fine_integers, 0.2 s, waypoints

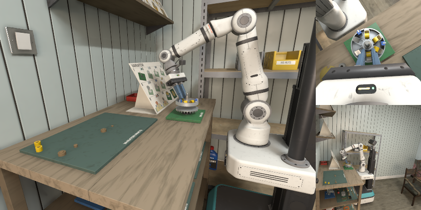R 396 80 937, -45 23 -86, 46 89 0, 18. Base. Camera 199 888 1117, 37 -89 -26, -93 -38 -2
39613,7975,93695,-6216,-25432,-1648,1759,0,0,0

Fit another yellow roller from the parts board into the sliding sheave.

39623,7978,94276,-6215,-25434,-1648,1759,-5,1,0
